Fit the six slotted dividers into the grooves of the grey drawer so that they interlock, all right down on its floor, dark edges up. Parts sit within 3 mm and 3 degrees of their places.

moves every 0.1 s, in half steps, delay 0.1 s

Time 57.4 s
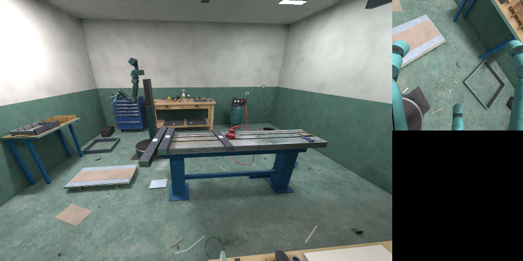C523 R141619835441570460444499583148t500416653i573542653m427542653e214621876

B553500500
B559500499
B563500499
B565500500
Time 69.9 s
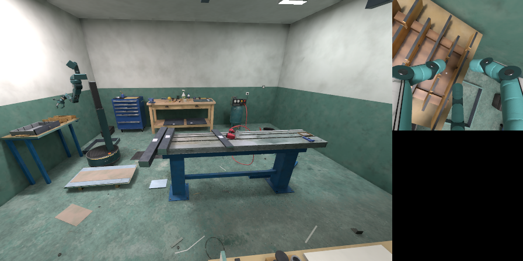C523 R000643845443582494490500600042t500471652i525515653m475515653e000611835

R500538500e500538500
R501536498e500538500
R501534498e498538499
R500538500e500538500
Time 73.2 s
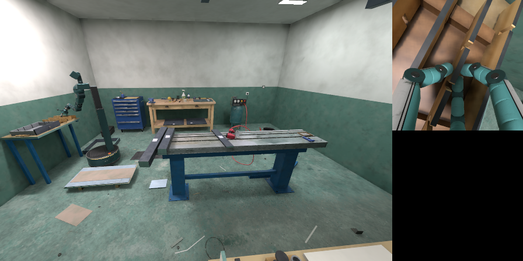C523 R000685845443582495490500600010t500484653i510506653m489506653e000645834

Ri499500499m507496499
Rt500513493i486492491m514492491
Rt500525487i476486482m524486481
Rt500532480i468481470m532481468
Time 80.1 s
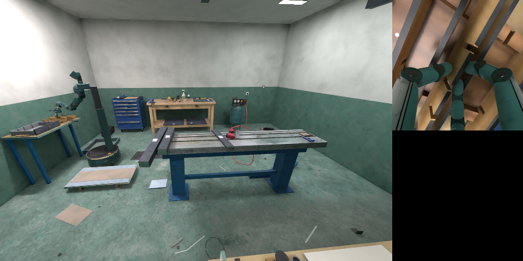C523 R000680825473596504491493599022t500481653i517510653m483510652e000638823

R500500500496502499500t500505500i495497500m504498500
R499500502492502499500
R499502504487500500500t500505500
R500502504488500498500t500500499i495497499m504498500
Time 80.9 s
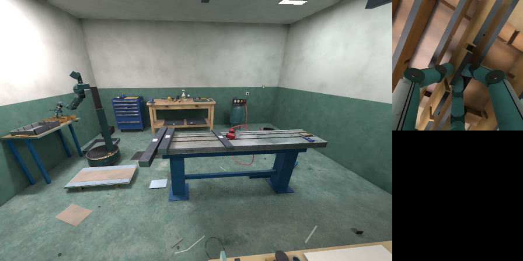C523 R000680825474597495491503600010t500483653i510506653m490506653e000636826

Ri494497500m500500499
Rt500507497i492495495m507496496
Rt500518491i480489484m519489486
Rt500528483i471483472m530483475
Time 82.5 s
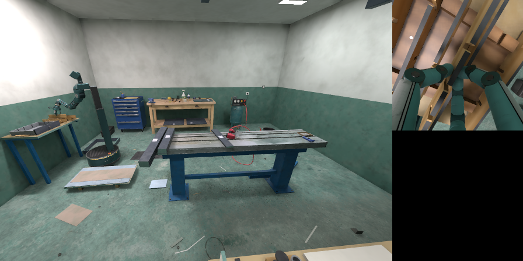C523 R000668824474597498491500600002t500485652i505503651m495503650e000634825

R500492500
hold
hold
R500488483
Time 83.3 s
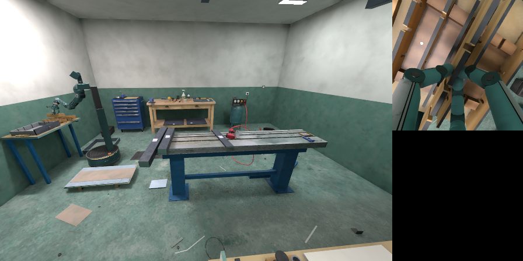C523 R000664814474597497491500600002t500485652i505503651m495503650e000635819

R504504393498500499500
R508500392
R513498392
R516494390
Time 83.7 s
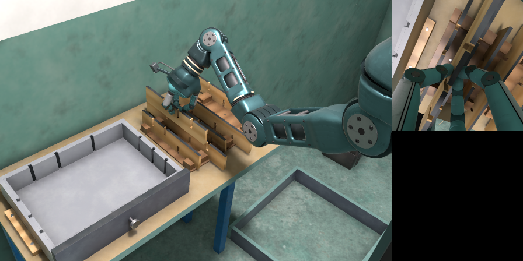C541 R490690495482597518575501566002t500485652i505503651m495503650e546664446

R422492422499500503500
R421492425
R419492428
R418492431
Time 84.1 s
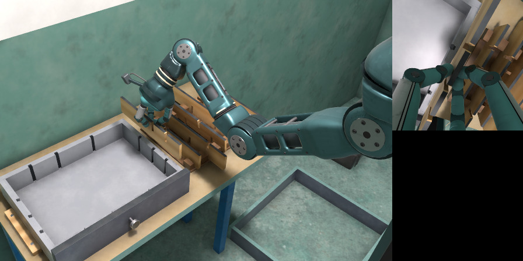C541 R472688478481597518575502566002t500485652i505503651m495503650e537664437

R417494430
R419496426
R423498424
R426500421
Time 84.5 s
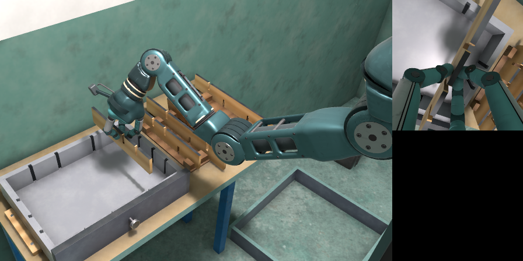C541 R454688462482597518575502566002t500485652i505503651m495503650e527660429

R431502418
R443508425498500501500
R454514439
R469518456
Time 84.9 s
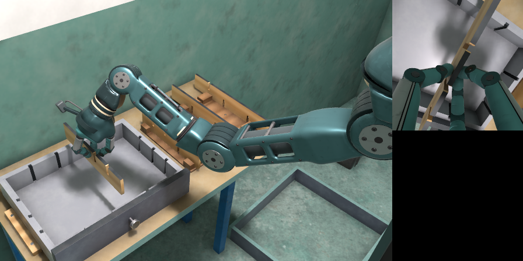C541 R440689445482597517575502566002t500485652i505503651m495503650e520657421

R482520471
R490516485
R497510495
R500504500
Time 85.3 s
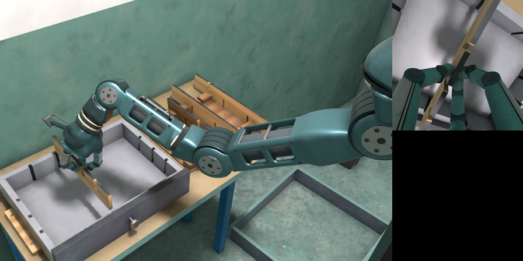C541 R436693440481597517575502566002t500485652i505503651m495503650e519657418

hold
hold
hold
R498502501
R497506502
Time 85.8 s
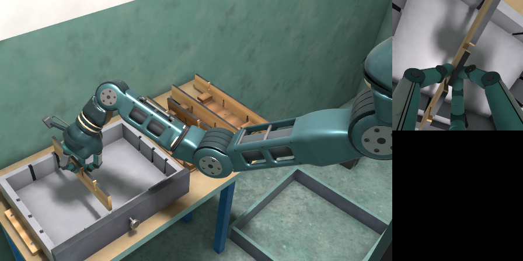C541 R436693440481597517575503566002t500485652i505503651m495503650e519657418

hold
R500502500
R500502500
R500504500
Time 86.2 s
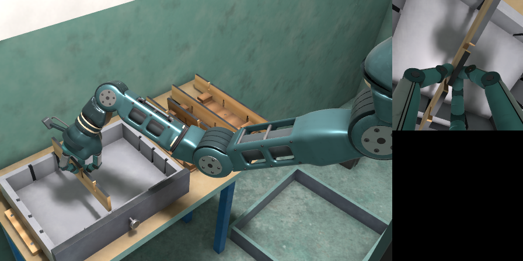C541 R436694440481597517575503566002t500485652i505503651m495503650e519657418

R500504500
R500506500
R500508500
R502508499
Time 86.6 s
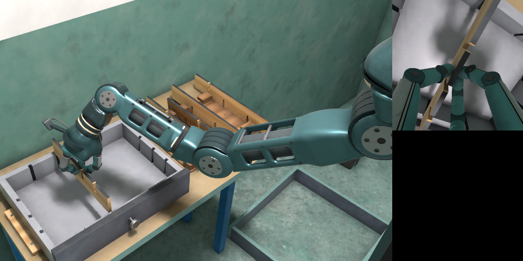C541 R436696440481597517575503566002t500485652i505503651m495503650e519657418

R502510499
R500510500
R500506500
hold
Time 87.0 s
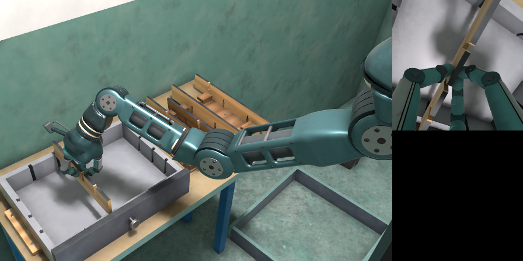C541 R436698440481597517575503566002t500485652i505503651m495503650e519658418

hold
hold
R500506500
R500514500
R500522500
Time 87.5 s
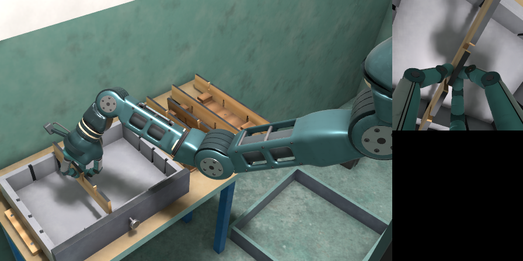C541 R436699440481597517575503566002t500485652i505503651m495503650e520658418

R500524500
R500526500502500499500
R502526499
R502526499500500500500
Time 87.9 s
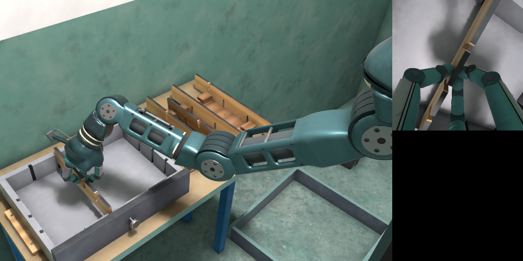C541 R436705440482597518575502566002t500485652i505503651m495503650e520659417

R500522500
R501518502
R500514500
R500512500
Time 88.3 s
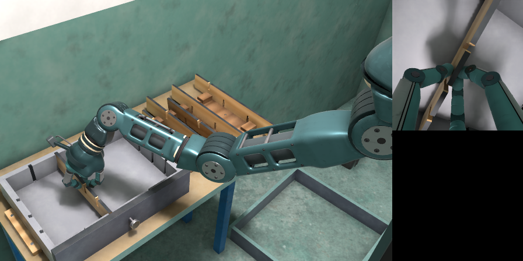C541 R436710440482597518575502566002t500485652i505503651m495503650e521660417

R500508500
hold
hold
Rt500515493i483490488m516491489
Rt500500501i499500500m501500500
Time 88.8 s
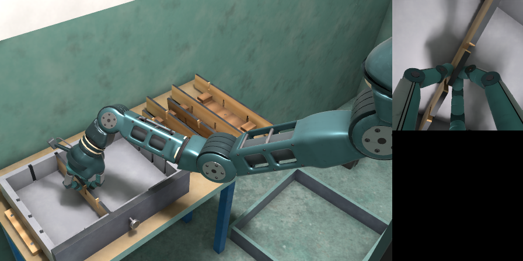C541 R436710440481597518575502566002t500485652i505503651m495503650e521660417

R500500500t500499500i501500500m499500500
R500496500t500499500i501501500m499501500
R500478500t500499499i501501499m499501499
R502456503t500498499i502501499m498501499
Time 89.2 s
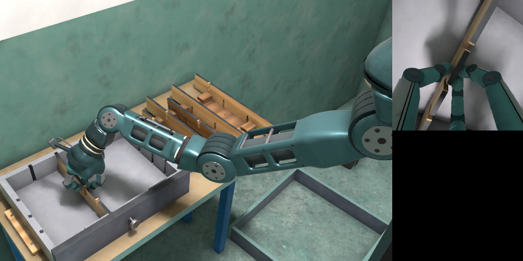C541 R436710440482597518575502566007t500482653i507504652m492504651e521660417

R516442518499500498500t500492499i511507500m490506501
R534440535498500497500t500486499i517510500m484509501
R556456554494500494500t500489500i516509501m485509502
R571478571493500493500t500495500
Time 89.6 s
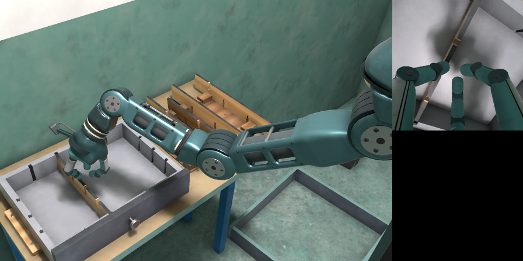C541 R441698445483597517575502566030t500472652i518510652m482510651e523660422

R576492578493500493500t500501501
R578496578493500493500t500502500
R578498578495498492500
R577500576496498493500
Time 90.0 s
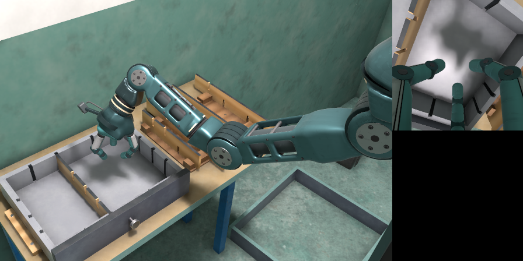C541 R458696462488599511575502566041t500470653i525514652m475514652e530661433

R577500576494500494500
R577500576493500493500
R578500578495500492500
R577500576495500492500
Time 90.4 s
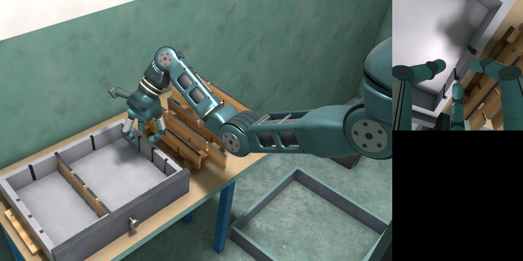C541 R475696479492599507574501567041t500471652i525514652m475514652e538659443

R577500576493500493500
R575498576493500493500
R567502568496500493500
R556506554497500495500
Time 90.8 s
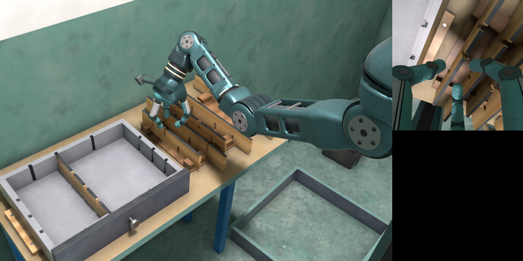C541 R492696495498600502574501567041t500471652i525514652m475514652e544652454

R541514538
R526518526498500497500
R513514513
R503508505
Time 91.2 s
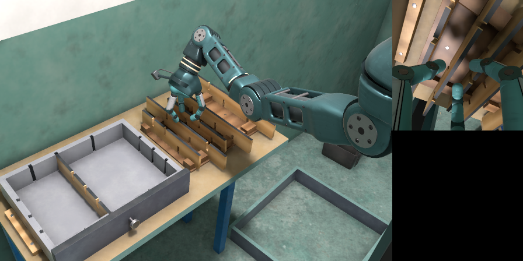C541 R501699503500600499574500567041t500471652i525514652m475514652e547648458

hold
hold
hold
R500514500t500504500i496497500m504498500
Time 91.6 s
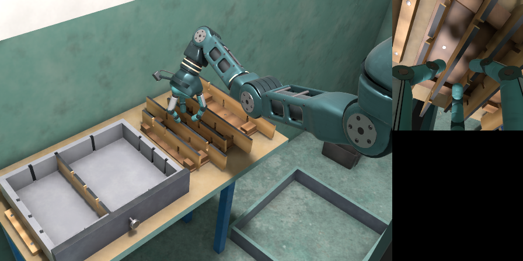C541 R501700503500600500574500567041t500471652i525514652m475514652e547648458

R501528502
R498536501t500504500m504498500
R498540501t500504500i495497500m504498500
R499534498t500504500m504498500
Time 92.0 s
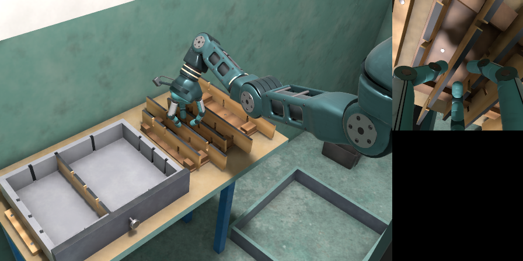C541 R501707504500600499574500567032t500475652i521512653m479512652e547647459

R499522498t500504500i496497500m504498500
R500512500t500504500i495497500m504497500
Rt500504500i495497500m504498500
R500500500t500504500i495497500m504497500
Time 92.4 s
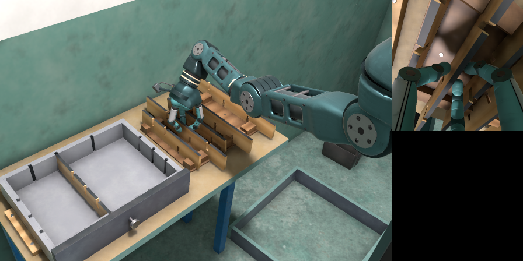C541 R501711503500600500574500567021t500481652i515509653m484509653e547647459

Rt500504500i495497500m504497500
Rt500504500i495497500m504497500
Rt500504500i495497500m505497500
Rt500499500i499499499m505497500
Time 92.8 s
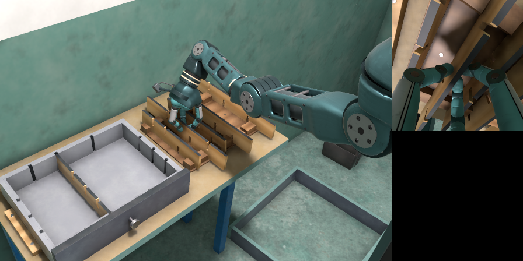C541 R501710503500600500574500567011t500484653i511506653m488507653e547647458

Rt500499500i500500499m505497500
Rm505497499
Rt500502499i499500500
Rt500512494i486492492m513492491
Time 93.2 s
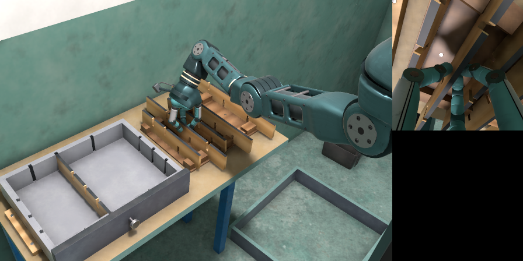C541 R501710503500600500574500567009t500482653i510506652m492504653e547647459

Rt500522488i474485481m525486480
Rt500529482i468482472m532482470
R500498500i471483474m530483472
R500492500
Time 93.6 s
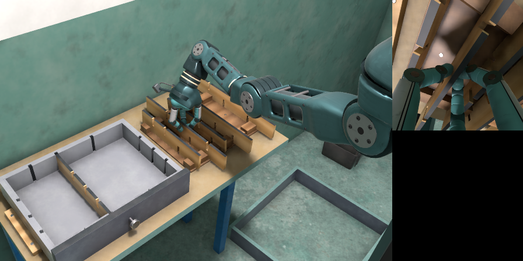C541 R501711503500600500574500567002t500485652i505503650m495503651e547647458

R500486500
R500476500
R500466500
R500454500
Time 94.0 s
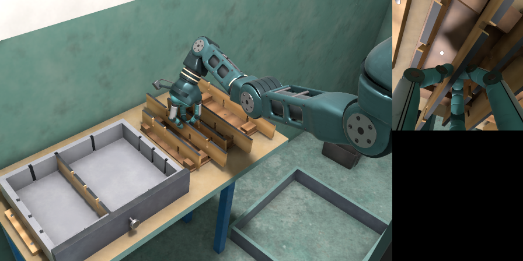C541 R501706504500600500574500567002t500485652i505503650m495503651e547648458

R500448500
R500448500
R499454498
R499466498
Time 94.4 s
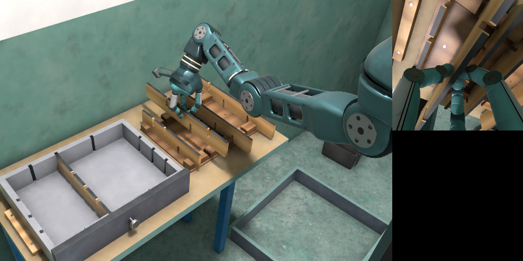C541 R501695504500600500574500567002t500485652i505503650m495503651e546647459

R500480500
R500492500
hold
hold
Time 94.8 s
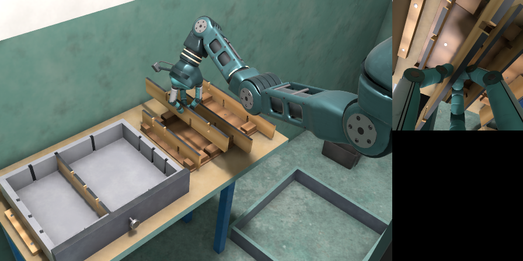C541 R500692504500600500574500567002t500485652i505503650m495503651e546646459

R491490496505494497500
R480484494509486492500
R465486489513476487500
R454496484518468484500
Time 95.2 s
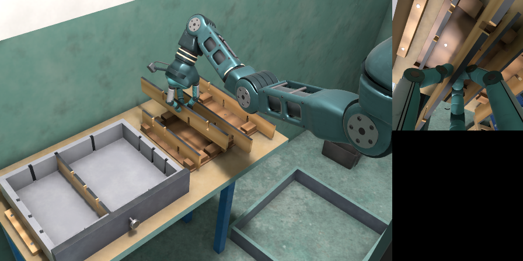C541 R497690503506600506567492574002t500485652i505503650m495503651e541642458

R442502480524458482500
R433506476529452482500
R432506475531448485500
R433506474531446490500
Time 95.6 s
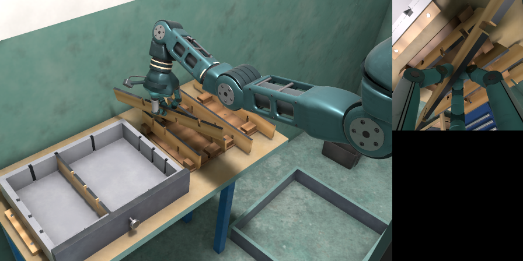C541 R483691499512595529535468588002t500485652i505503650m495503651e528637450

R434506475531446492500
R436506474528446496500
R439506475525444498500
R443504474522442500500
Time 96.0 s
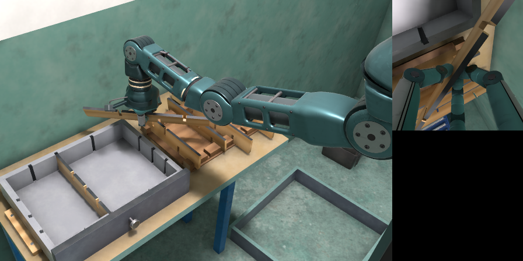C541 R468693494498586552497448586002t500485652i505503650m495503651e521641440

R447504472519440504500
R451502472518440505500
R458502472516440506500
R464500473512440507500
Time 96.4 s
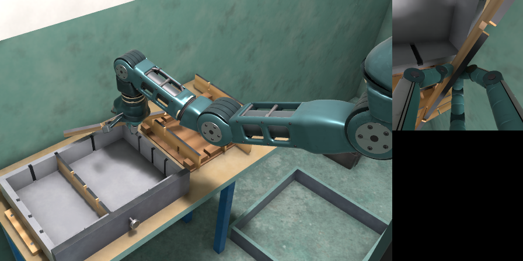C541 R457693488470577556463437568002t500485652i505503650m495503651e522650433

R467498471510438508500
R473496470510438508500
R482498471508438509500
R488496470506438510500
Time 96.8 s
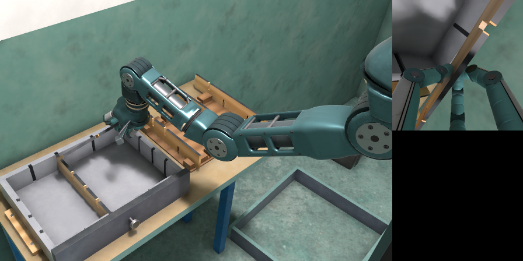C541 R450693481443571540441430540002t500485652i505503650m495503651e526658431

R492494469505438511500
R497494469504438510500
R503494467503438508500
R506494465502438506500
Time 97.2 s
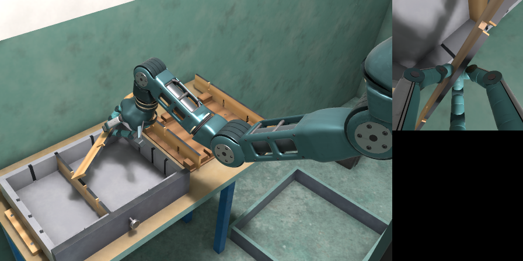C541 R449691473425566511435425508002t500485652i505503650m495503651e531662432

R507492467499438503500
R510492467499438498500
R511492469502438492500
R508490469504438488500
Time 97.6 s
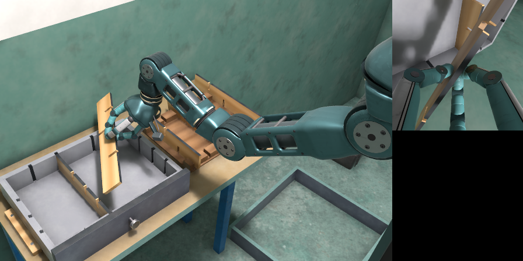C541 R451690465429567476437425478002t500485652i505503650m495503651e530658436

R506490468509440485500
R507492470514442481500
R503492472518442479500
R501494476520444480500
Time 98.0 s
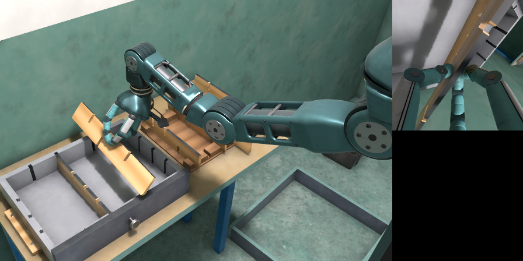C541 R453689458455578456445437444002t500485652i505503650m495503651e522646437

R498494478524446482500
R493494478527448483500
R490496480531448485500
R486496483533446488500
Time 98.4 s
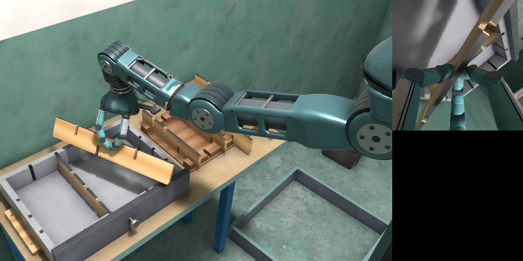C541 R452688454484590460467457416002t500485652i505503650m495503651e514636431

R481498486532446494500
R479500490531446497500
R476500492528446499500
R471500492525444503500
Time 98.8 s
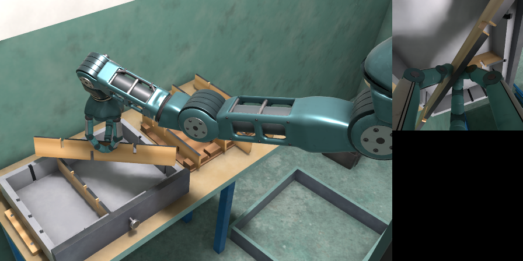C541 R448688452501598480505480402002t500485652i505503650m495503651e510637422

R466502495524442504500
R464504499520444506500
R465504501514448507500
R469504503510454508500
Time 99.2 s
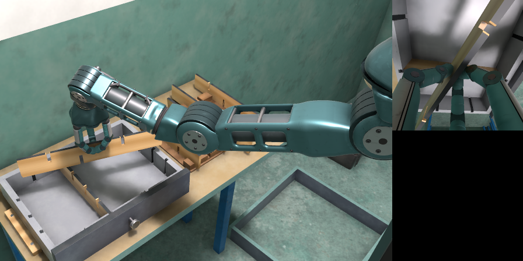C541 R441689452502600496546495411002t500485652i505503650m495503651e510640418

R472508504509462506500
R478514502505470504500
R486518500502480503500
R491518501502488503500
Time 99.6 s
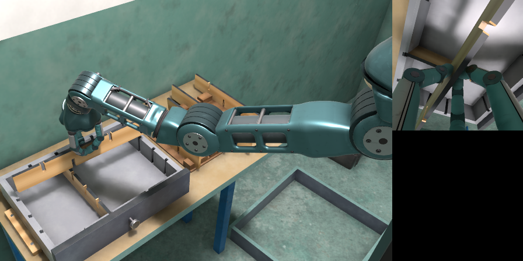C541 R436692453500600500566500424002t500485652i505503650m495503651e510641418

R496514500
R498506501
R500500500
hold
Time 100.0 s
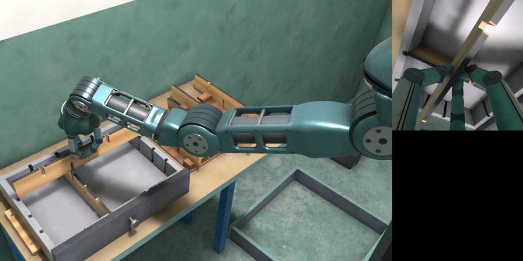C541 R435694453499600501567501426002t500485652i505503650m495503651e510641418

hold
hold
R500502500
R501506497
R501508497
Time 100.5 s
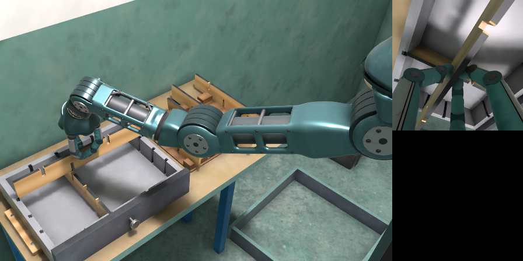C541 R435695453499600501567501426002t500485652i505503650m495503651e510642418

R500508500
R500506500
R500504500
R500506500
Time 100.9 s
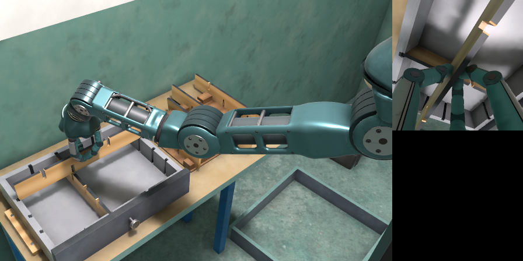C541 R435696452499600501567501426002t500485652i505503650m495503651e510642418

R500508500
R500510500
R500510500
R500506500
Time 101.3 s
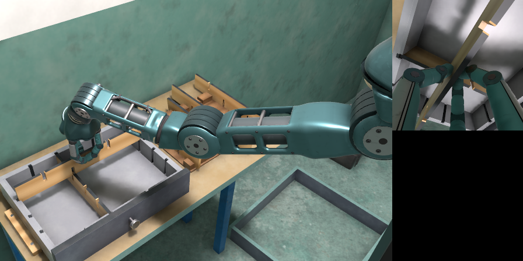C541 R435699452499600501567501426002t500485652i505503650m495503651e510642418

hold
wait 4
R500500500
R500502500
R500502500
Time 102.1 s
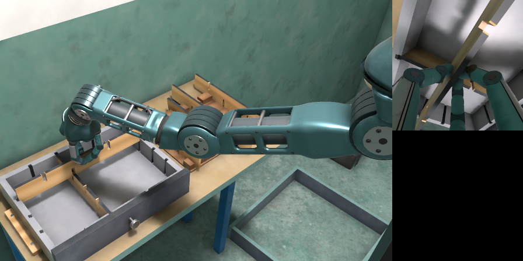C541 R435699452499600501567501426002t500485652i505503650m495503651e510642418

R502502499e501508502
R502504499e499512503
R500506500e501508502
R500506500e499506503
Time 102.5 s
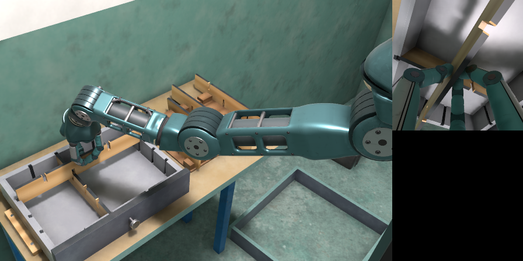C541 R435700452499600501567501426002t500485652i505503650m495503651e510644418

R500506500e501506502
R500506500e501508502
R500506500e501508502
R500508500e501510502
